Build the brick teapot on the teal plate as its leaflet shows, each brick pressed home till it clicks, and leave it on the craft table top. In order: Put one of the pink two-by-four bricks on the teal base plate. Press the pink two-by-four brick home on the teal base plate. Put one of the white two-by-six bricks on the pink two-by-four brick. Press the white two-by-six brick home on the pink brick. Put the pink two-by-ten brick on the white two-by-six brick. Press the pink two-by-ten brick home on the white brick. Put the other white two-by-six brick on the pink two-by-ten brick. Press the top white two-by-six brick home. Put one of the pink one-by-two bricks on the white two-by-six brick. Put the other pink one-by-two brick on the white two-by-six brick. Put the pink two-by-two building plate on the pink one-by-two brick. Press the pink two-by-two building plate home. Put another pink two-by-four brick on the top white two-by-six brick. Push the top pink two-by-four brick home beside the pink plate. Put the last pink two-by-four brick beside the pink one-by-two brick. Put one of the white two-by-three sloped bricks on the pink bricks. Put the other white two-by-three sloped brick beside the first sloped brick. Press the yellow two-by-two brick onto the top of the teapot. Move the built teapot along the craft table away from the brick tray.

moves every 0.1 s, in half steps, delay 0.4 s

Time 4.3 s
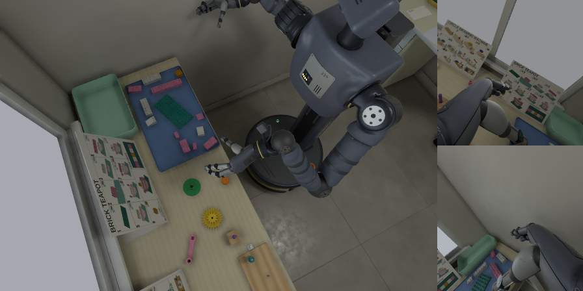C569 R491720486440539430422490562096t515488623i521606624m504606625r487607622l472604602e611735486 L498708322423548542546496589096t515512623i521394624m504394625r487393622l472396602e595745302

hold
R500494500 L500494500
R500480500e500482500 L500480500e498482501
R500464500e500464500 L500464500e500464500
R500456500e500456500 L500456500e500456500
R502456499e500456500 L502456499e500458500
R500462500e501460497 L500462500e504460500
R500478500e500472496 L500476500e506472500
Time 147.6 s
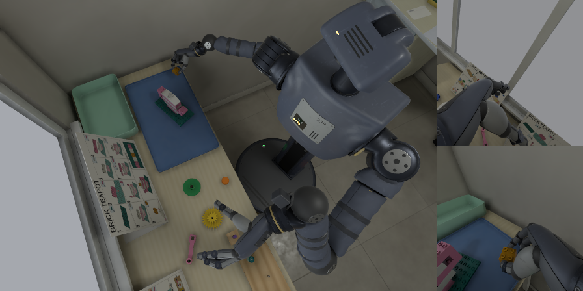C569 R449770455459575447420500560015t515526624i515567625m506544563r490541557l478541552e564728441 L495655258417548528530496595096t515512623i521394624m504394625r487393622l472396602e570702242

R493478464498464501500
R492476462500464500500
R492476462500464500500
R492476462500464500500
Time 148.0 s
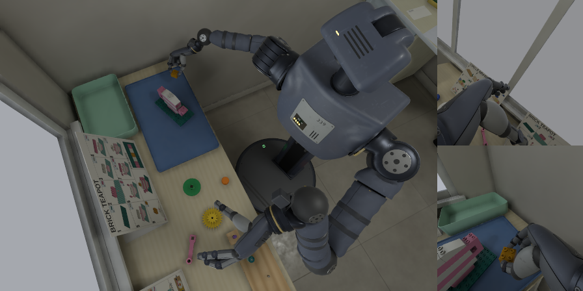C569 R448765447476574438407500536015t515526624i515567625m506545563r490542556l478542551e560724447 L495655258417548528530496595096t515512623i521394624m504394625r487393622l472396602e570702242

R494478462500464500500
R494478462500464500500
R492476462500464500500
R492476462499464498500t500516496r500501500
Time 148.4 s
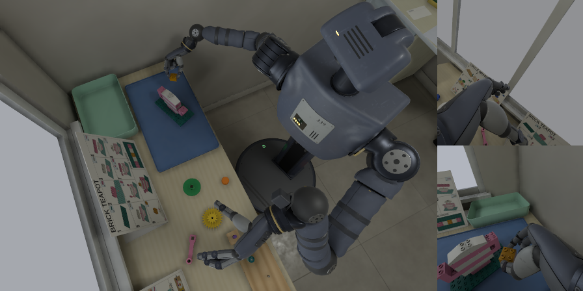C569 R447759438494574433400500509015t515526624i515567625m506545563r490542556l478542551e552721451 L495655258417548528530496595096t515512623i521394624m504394625r487393622l472396602e570702242

R492478460499464498500
R492478460500466500500
R493478460500466500500
R493478460500464500500
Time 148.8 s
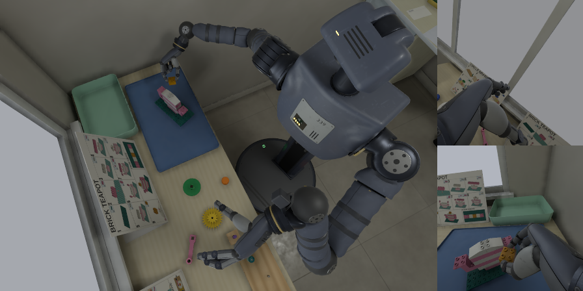C569 R446754430512574434402500481015t515526624i515567625m506545563r490542556l478542551e543719453 L495655258417548528530496595096t515512623i521394624m504394625r487393622l472396602e570702242

R493480458500464500500e444478504
R493486458500464500500
R494500462500466500500
R494512468500472500500
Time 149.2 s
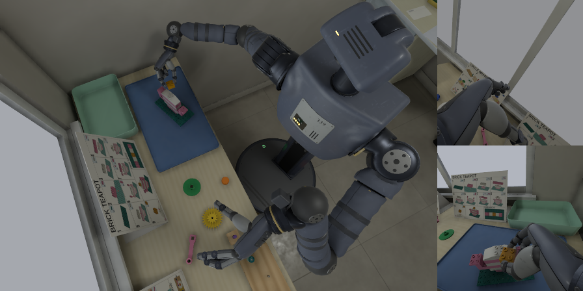C569 R446750421530574440410500456015t514526624i515567625m506545563r490543556l478542551e532716455 L494655258417548528530496595096t515512623i521394624m504394625r487393622l472396602e570702242

R497518482500480500500
R500518494500490500500
R500512500500496500500
hold
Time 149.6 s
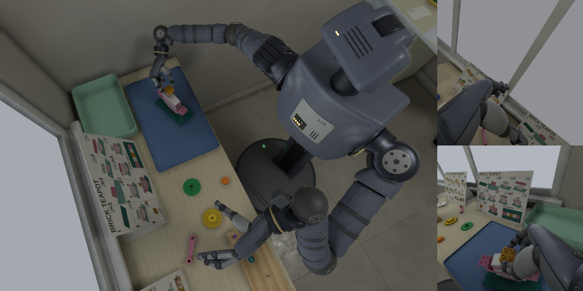C569 R445748413543574449424500436015t514526624i515567625m506545563r490543556l478542551e519712454 L494655258417548528530496595096t515512623i521394624m504394625r487393622l472396602e570702242

hold
hold
R502504499500502500500
R502508499501504497500
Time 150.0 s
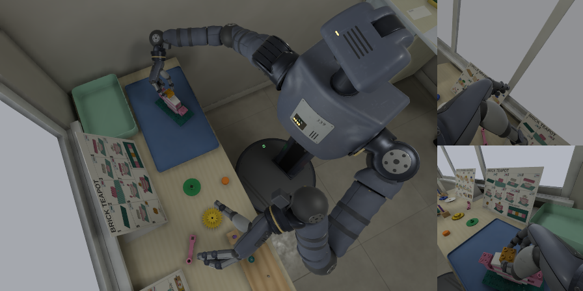C569 R445751411549574454431500428015t514526624i515567625m506545563r490543556l478542551e515712452 L494655258417548528530496595096t515512623i521394624m504394625r487393622l472396602e570702242

R500508500
R500506500
R500504500
hold
hold
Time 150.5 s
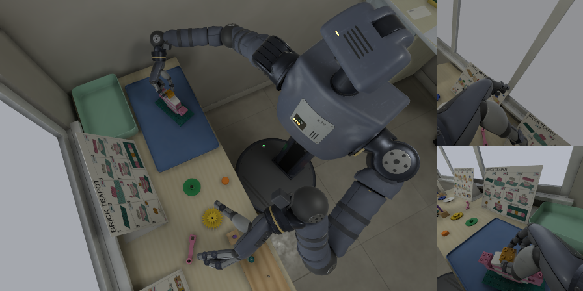C569 R445752411548574453430501429015t514526624i515567625m506545563r490543556l478542551e515712452 L494655258417548528530496595096t515512623i521394624m504394625r487393622l472396602e570702242

R499500498
hold
R502500499
hold
R503500501
R501502502
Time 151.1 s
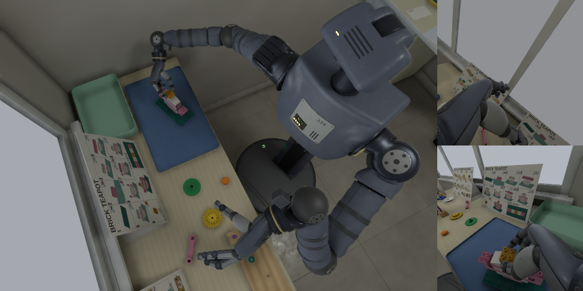C569 R445753411549574453429502429015t514526624i515567625m506545563r490543556l478542551e515712452 L495655258417548528530496595096t515512623i521394624m504394625r487393622l472396602e570702242

R500502500
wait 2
R500506500t503523493i504478493
R500510500t503526491i504476491
R500514500i504475491
R500516500t501526491
R500516500
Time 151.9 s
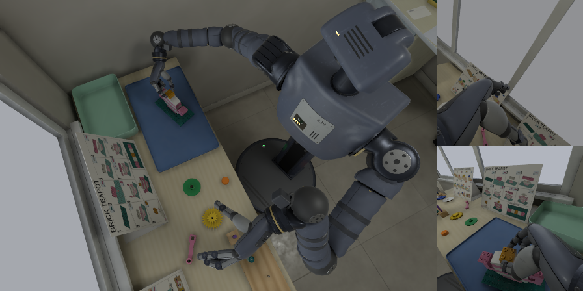C569 R445753411549574453429502429015t514526624i515567625m506545563r490543556l478542551e515712452 L495655258417548528530496595096t515512623i521394624m504394625r487393622l472396602e570702242

R500514500
hold
hold
R502502499
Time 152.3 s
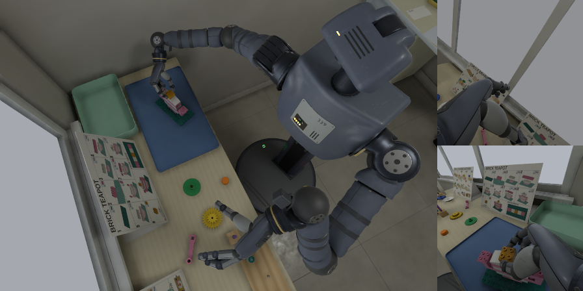C569 R445754411548574453429501429015t517526624i517566625m506545563r490543556l478542551e514713452 L495655258417548528530496595096t515512623i521394624m504394625r487393622l472396602e570702242

R502492499
R501484497
R500474496
R504462483498502501500
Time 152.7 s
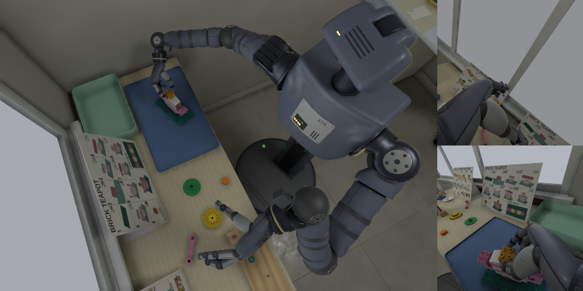C569 R445755411548574453429501429015t517526624i517566625m506545563r490543556l478542551e514713451 L495655258417548528530496595096t515512623i521394624m504394625r487393622l472396602e570702242

R507458467500504500500t505526492e512492510
R510468441500504500500e513498506
R514478418500504500500e513508500
R516488406500504500500e511512494
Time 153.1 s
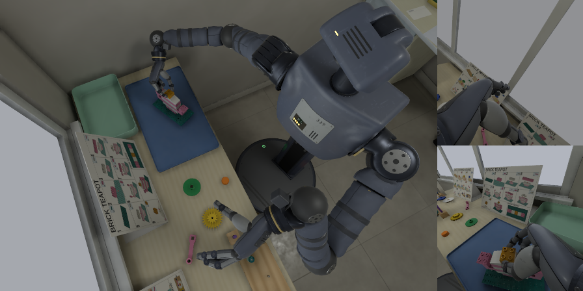C569 R445752411549574453429502429015t513527624i517567625m506545563r490543556l478542551e515712452 L494655258417548528530496595096t515512623i521394624m504394625r487393622l472396602e570702242

R515490404500506500500e504512492
R515490404498506501500t506526491e499510492
R516492406498506501500
R514492407500506500500
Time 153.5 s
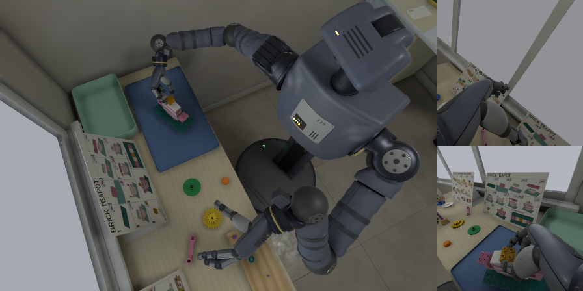C569 R447745396547574452427502432015t514527624i517567625m506545563r490543556l478542551e518712453 L494655258417548528530496595096t515512623i521394624m504394625r487393622l472396602e570702242

R513492405500506500500
R515490404498506501500
R515490404
R516490406500504500500
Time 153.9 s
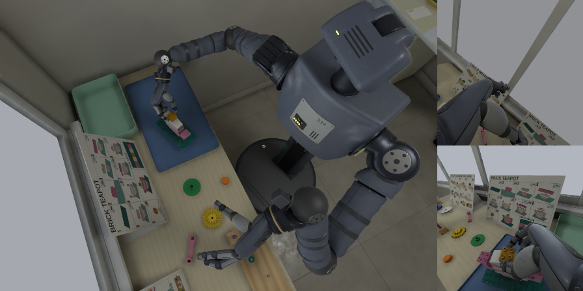C569 R451743375545574450424502435015t516526624i517567625m506545563r490543556l478542551e518714452 L494655258417548528530496595096t515512623i521394624m504394625r487393622l472396602e570702242

R516492406500506500500
R515492404500506500500
R515490404500506500500
R516490406499506503500
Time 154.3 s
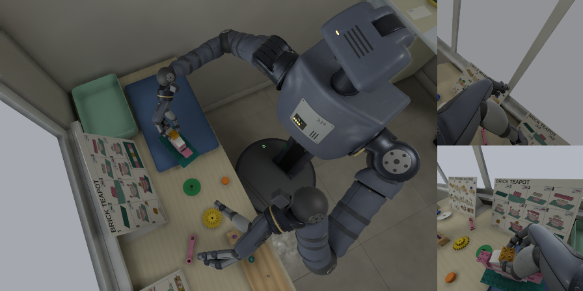C569 R454741353544574448422502437015t516527624i517567625m506545563r490543556l478542551e512715448 L494655258417548528530496595096t515512623i521394624m504394625r487393622l472396602e570702242

R518492406499506503500
R520492405500506500500
R520490407500506500500
R523490408500506500500
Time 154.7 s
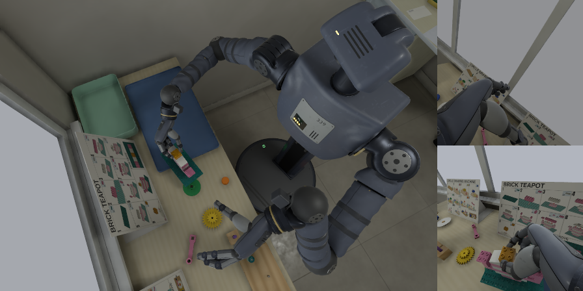C569 R458739332542574447420502440015t516527624i517567625m506545563r490543556l478542551e502717440 L494655258417548528530496595096t515512623i521394624m504394625r487393622l472396602e570702242

R525492407500506500500
R525492407500506500500
R526490409500506500500
R528490408
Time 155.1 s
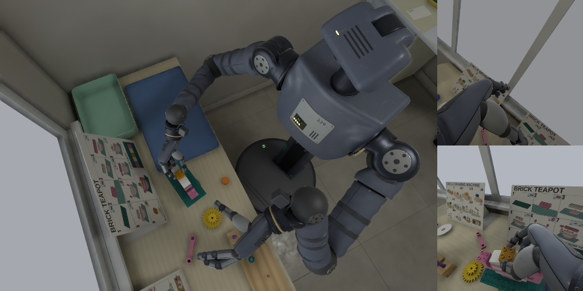C569 R463738311539574445417502444015t516527624i517567625m506545563r490543556l478542551e496725425 L494655258417548528530496595096t515512623i521394624m504394625r487393622l472396602e570702242

R530492410500504500500
R532492409498506501500
R535492410498506501500
R537492411501506502500
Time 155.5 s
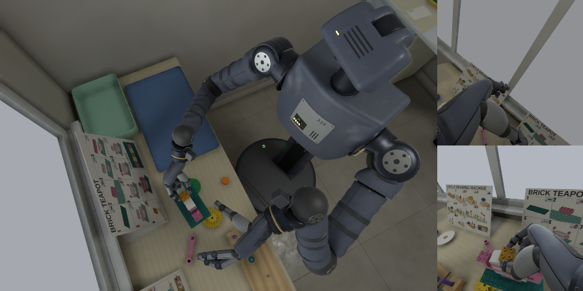C569 R468736291537574443415502447015t516527624i517567625m506545563r490543556l478542551e494732404 L494655258417548528530496595096t515512623i521394624m504394625r487393622l472396602e570702242

R540492412501506502500
R542494414500506500500e500486427
R543500415e477468440
R543504415500504500500e476464441
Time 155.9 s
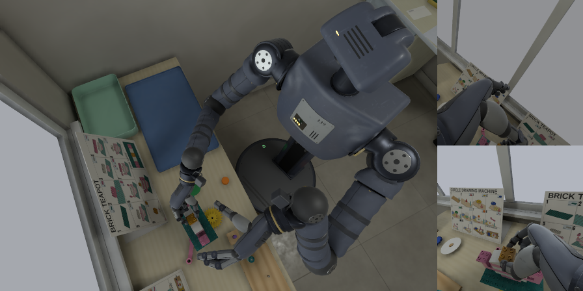C569 R476735270535574442413502450015t516527624i517567625m506545563r490543556l478542551e496736384 L494655258417548528530496595096t515512623i521394624m504394625r487393622l472396602e570702242

R544512419498506501500e501476435
R548520422498506501500e528492434
R549530426500506500500e543498437
R543544439
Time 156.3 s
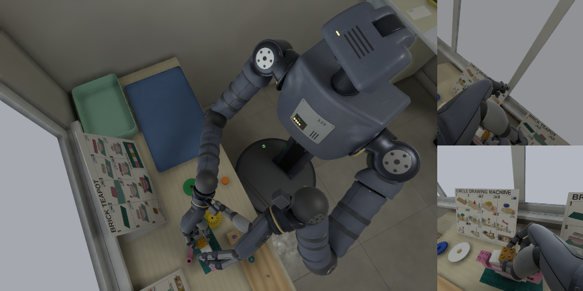C569 R484734253533574441412502453015t516527624i517567625m506545563r490543556l478542551e496732367 L495655258417548528530496595096t515512623i521394624m504394625r487393622l472396602e570702242

R534556453500504500500e530500467
R520558473500504500500e510496486
R508550488498504501500e495494498
R503538497e491496504
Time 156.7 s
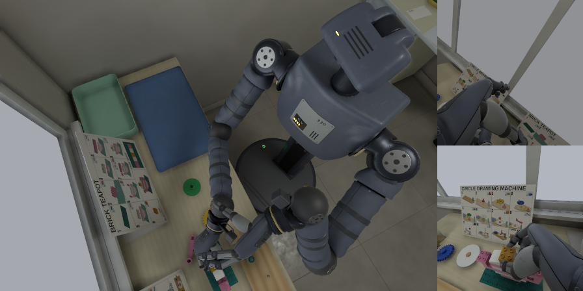C569 R496740234530574440410501457015t516527624i517567625m506545563r490543556l478542551e501729352 L495655258417548528530496595096t515512623i521394624m504394625r487393622l472396602e570702242

R501524502e493498503
R499512503e494498502
R499508503t505526491i502475491
hold
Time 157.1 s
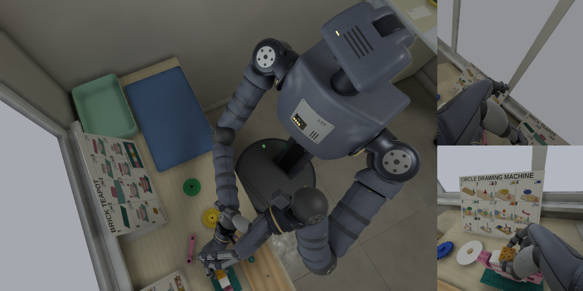C569 R500751228528574439409501459015t516527624i517567625m506545563r490543556l478542551e504728348 L494655258417548528530496595096t515512623i521394624m504394625r487393622l472396602e570702242

hold
hold
R500500500
Rt503520494i503481494
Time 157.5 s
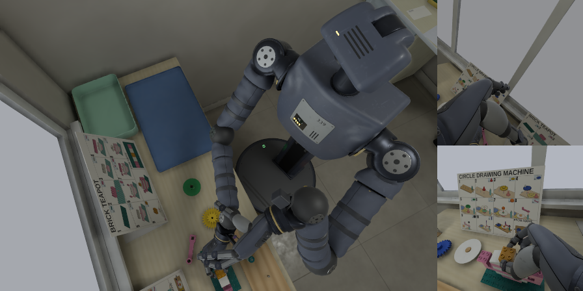C569 R500755228528574438409501459015t517526624i516567625m506545563r490543556l478542551e503728348 L495655258417548528530496595096t515512623i521394624m504394625r487393622l472396602e570702242

Rt501507499i501494499
R500498500t500499500i500501500
Rt500498500i500502500
Rt500498500i500503500
Rt501497500i500504500
R500496500t500496500i500504500m500499503r500498502l500499502
R500486500t499489500i500511500m500499506r500497504l500499503
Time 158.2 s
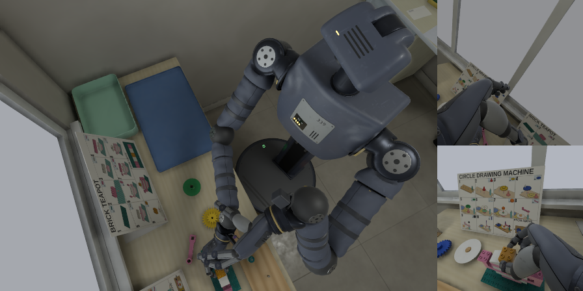C569 R499755228528574438409501459018t517524625i515568626m506545563r490543556l478542551e503728348 L495655258417548528530496595096t515512623i521394624m504394625r487393622l472396602e570702242

R500470504t499482500i500518500m500500506r500497504l501498506
R491452522492500496500t499478500i500522500m500500506r500499506l500499504
R484438542485500495500m500499505l500500503
R480438555483500494500t499492499m500499504r500501503l500500502
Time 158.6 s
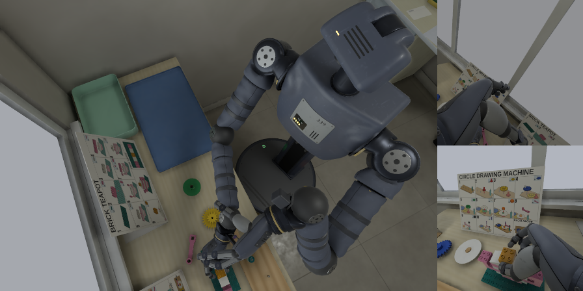C569 R499754228528574438409501459024t517520625i515573626m506544565r490542557l478541552e503728348 L495655258417548528530496595096t515512623i521394624m504394625r487393622l472396602e570702242

R480444555483500494500r500500502e471508558
R483460541488500496500r500500502
R489474523493500498500m500500501l501500501
R497490510
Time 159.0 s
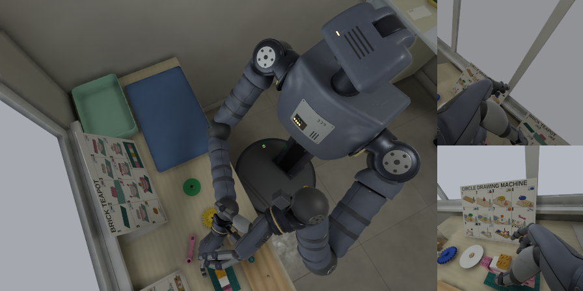C569 R497743234530568433409500459058t516497625i515596626m506543572r490540564l478540557e500729353 L495655258417548528530496595096t515512623i521394624m504394625r487393622l472396602e570702242

R501498502
Rl500499501
hold
hold
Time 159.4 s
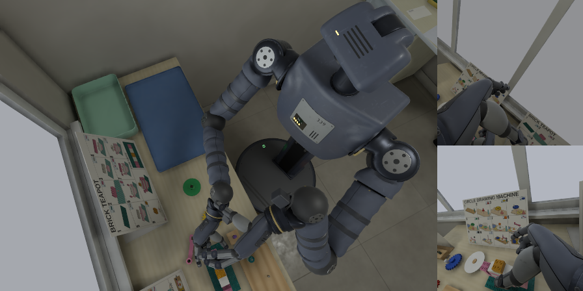C569 R494735242531562428408500460059t515497624i515597626m506543574r490540566l479540558e495730363 L494655258417548528530496595096t515512623i521394624m504394625r487393622l472396602e570702242

hold
hold
hold
hold
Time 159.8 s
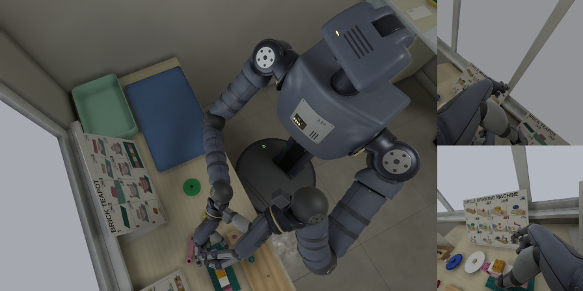C569 R494735242531562428408500460059t515497624i515597626m506543574r490540566l479539559e495730363 L494655258417548528530496595096t515512623i521394624m504394625r487393622l472396602e570702242

hold
hold
hold
hold
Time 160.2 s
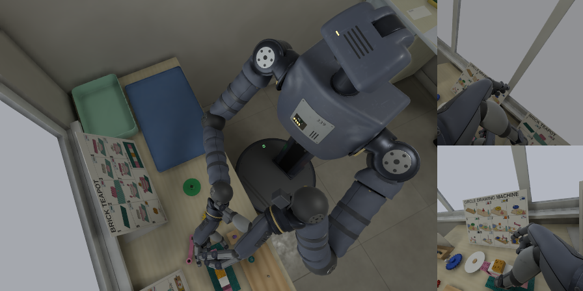C569 R494735242531562428409500460059t515497624i515597626m506543574r490540566l479539559e495730363 L495655258417548528530496595096t515512623i521394624m504394625r487393622l472396602e570702242

done
